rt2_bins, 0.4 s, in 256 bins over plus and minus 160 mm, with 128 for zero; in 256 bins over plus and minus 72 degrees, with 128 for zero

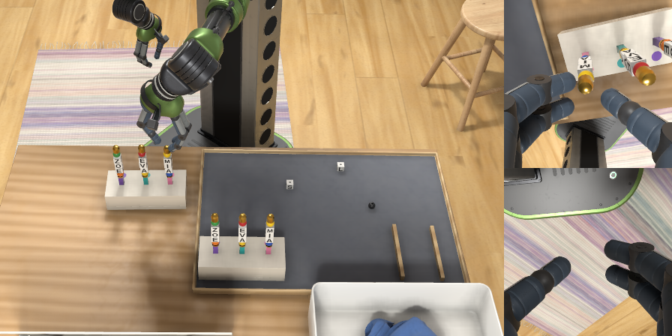R 73 -199 641, 0 -1 -100, 100 0 0, 27, tips 0 -23 145, 12 22 147, -12 22 147. L 567 361 1003, 0 -1 -100, 40 -92 1, 21, tips 0 19 145, 12 -18 147, -12 -18 146. Base. Camera 1330 1181 2102, -54 -42 -73, -63 78 2

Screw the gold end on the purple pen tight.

0 128 128 128 128 128 128 200 128 128 128 128 128 128 128 128 128 130 129 117 129 128 128 225 128 126 127 128 130 128 128 129 127 128 128 128
